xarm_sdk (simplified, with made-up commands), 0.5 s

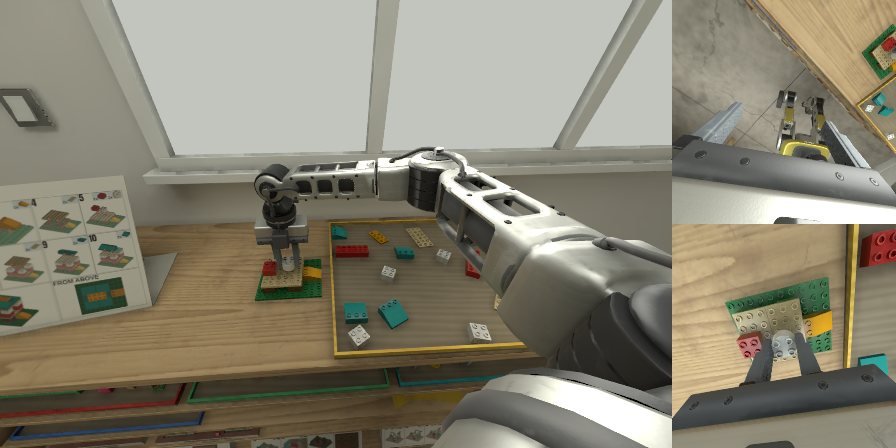R 516 -168 65, -1 0 -100, -48 -88 0, 30. L 338 221 397, 0 0 -100, 0 -100 0, 110. Base. Head -33 35. Camera 114 -48 458, 69 -45 -57, -54 -84 0
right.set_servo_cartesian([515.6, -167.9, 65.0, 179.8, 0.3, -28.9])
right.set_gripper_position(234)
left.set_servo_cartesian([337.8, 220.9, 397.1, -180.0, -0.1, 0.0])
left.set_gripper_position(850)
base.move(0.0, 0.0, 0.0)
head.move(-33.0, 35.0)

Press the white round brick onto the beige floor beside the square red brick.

right.set_servo_cartesian([516.4, -169.1, 53.4, 180.3, 0.2, -28.9])
right.set_gripper_position(5)
